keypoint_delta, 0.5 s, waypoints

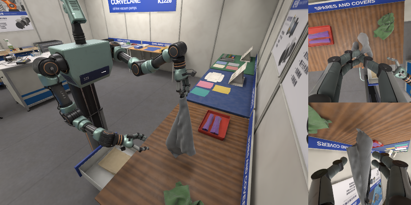R -66 674 575, 85 47 25, -28 0 96, 59, tips 0 -39 146, 12 38 147, -12 37 147. L 158 378 663, 20 97 -13, -66 3 -75, 0, tips 0 6 144, 12 -6 146, -12 -5 145. Base. Camera 1716, -1 55 84, 100 2 0

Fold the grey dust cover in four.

R487496498491517485496515495i500500500m500500500 L508502514501499501501499501t500477486i500518490m500515492 B500500500
